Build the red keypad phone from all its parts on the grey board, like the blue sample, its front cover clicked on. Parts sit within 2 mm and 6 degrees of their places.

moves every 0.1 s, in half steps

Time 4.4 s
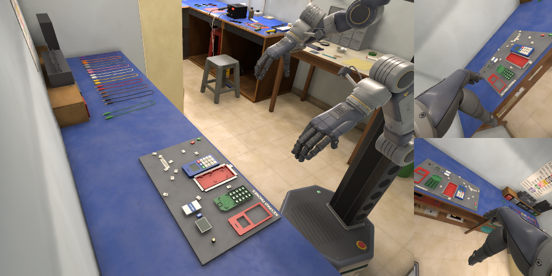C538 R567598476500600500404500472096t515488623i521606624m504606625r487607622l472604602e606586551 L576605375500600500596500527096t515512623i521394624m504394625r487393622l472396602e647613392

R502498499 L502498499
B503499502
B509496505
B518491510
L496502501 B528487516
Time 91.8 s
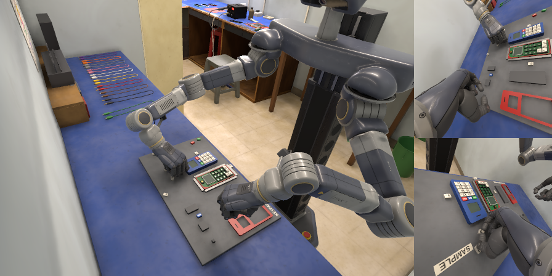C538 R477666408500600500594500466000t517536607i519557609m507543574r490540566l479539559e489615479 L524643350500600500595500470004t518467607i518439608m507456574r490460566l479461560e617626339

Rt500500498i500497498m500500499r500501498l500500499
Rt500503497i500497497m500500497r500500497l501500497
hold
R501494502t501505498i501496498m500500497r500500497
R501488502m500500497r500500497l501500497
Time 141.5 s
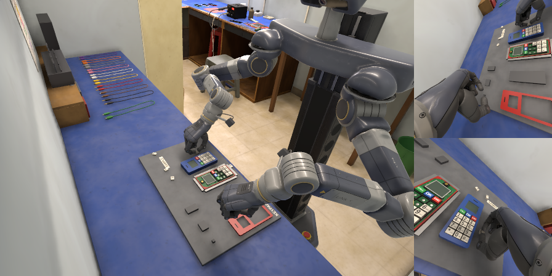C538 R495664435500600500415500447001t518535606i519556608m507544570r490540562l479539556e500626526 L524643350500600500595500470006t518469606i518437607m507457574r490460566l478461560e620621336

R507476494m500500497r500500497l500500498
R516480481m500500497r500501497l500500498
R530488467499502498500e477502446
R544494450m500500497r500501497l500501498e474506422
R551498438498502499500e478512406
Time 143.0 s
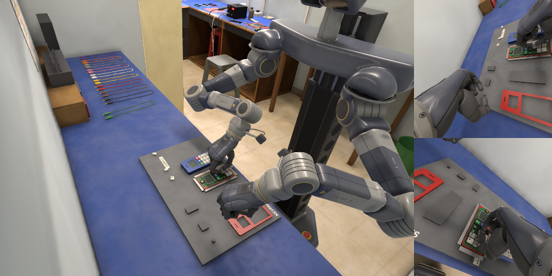C538 R518662407503600497414501449001t517535606i519556608m507545563r490542556l478541551e495630484 L524643350500600500595500470006t518469606i518437607m507457574r490460566l478461560e620621336

hold
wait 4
R501500502500508500500
R501502502500516500500
R501504502
R502504501e499496498
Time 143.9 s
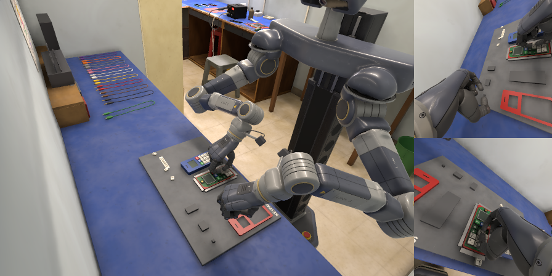C538 R518662407503600497411501455001t517535606i519556608m507545563r490542556l478541551e496631483 L524643350500600500595500470006t518469606i518437607m507457574r490460566l478461560e620621336

R501504502
hold
hold
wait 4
Rt500502499i500498499
Rt501500500i500499500
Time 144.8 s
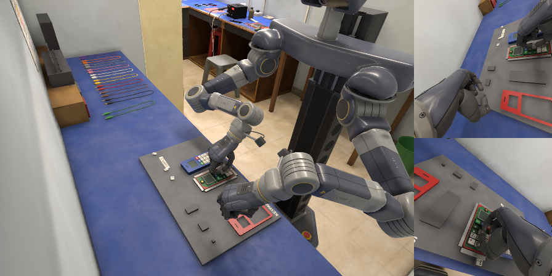C538 R518663407503600497411501455001t517535606i519556608m507545563r490542556l478541551e496630483 L524643350500600500595500470006t518469606i518437607m507457574r490460566l478461560e620621336

Rt500498500i500502500
Rt500496501i500503500
Rt500497500i500505500m500500501r500500501l500500501
Rt499500500i499504500m500499505r500500503l500500503
R501496502t500501500m500499506r500499503l500499503
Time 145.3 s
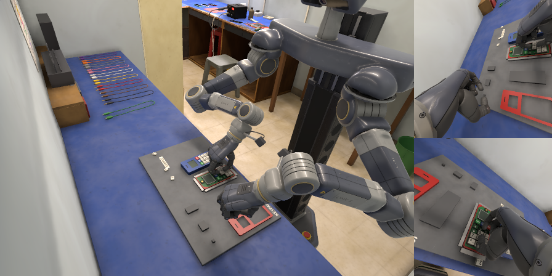C538 R518663407503600497411501455006t518531606i519561608m507544564r490542557l478541552e496630483 L524643350500600500595500470006t518469606i518437607m507457574r490460566l478461560e620621336

R501488502m500500506r500498507l501498505
R492484500500502500500t500501500m500500506l500499503
R473484499500506500500m500500505r500500504l500500503
R447488496501512502500r500500502l500500502
R421494491501516502500r500500502e487484514
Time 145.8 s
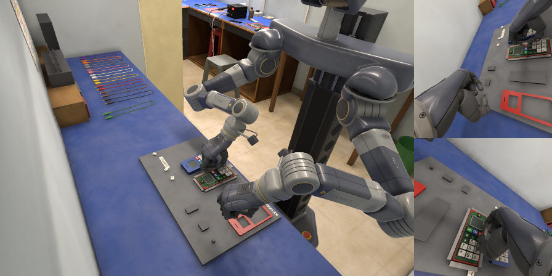C538 R509660406502600497408501460005t517533606i518562608m507544573r490540565l478540558e495629483 L524643350500600500595500470006t518469606i518437607m507457574r490460566l478461560e620621336

R406498489502518501500l500500501e487480512
R399498488502520501500l500500501e489482507
R401498488501520502500e490484503
R402500490501520502500l501499501e493484496
R414504490501518502500e495486491
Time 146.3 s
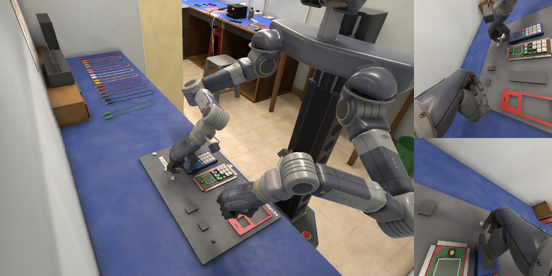C538 R482660402501600499402501478005t517533606i518562608m507544573r490540566l479539559e492624485 L524643350500600500595500470006t518469606i518437607m507457574r490460566l478461560e620621336

R438512492501512502500
R464518496501506502500m499500501
R485520500
R499516502
hold
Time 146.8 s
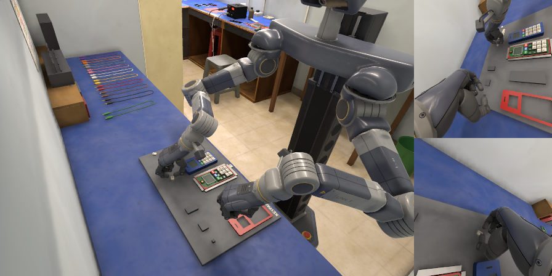C538 R475665401501600500402501483005t517533606i518562608m506544574r490540566l479539559e492624484 L524643350500600500595500470006t518469606i518437607m507457574r490460566l478461560e620621336

hold
R502500501
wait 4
R502504501501502502500
R502508501501504502500
R502508501
